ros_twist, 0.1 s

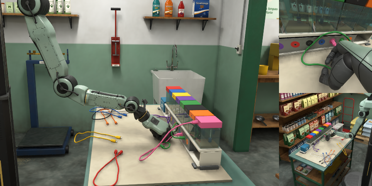R 667 -228 10, 35 27 -90, 62 -79 0, 4, tips 23 39 128, 24 74 131, 8 52 90, -13 48 80. Base. Camera 31 -1440 595, 37 90 -24, 93 -37 2

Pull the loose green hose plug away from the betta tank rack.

twist: {linear: {x: 0.000, y: 0.000, z: 0.000}, angular: {x: 0.00, y: 0.00, z: 0.00}}
gripper: {position: 0.004}
thumb: {thumb_x: -0.001, thumb_y: 0.007, thumb_z: -0.010}
index: {index_x: 0.005, index_y: -0.019, index_z: -0.010}
middle: {middle_x: 0.000, middle_y: 0.000, middle_z: 0.000}
ring: {ring_x: 0.000, ring_y: 0.000, ring_z: 0.000}
cmd_vel: {linear: {x: 0.000, y: 0.000}, angular: {z: 0.00}}
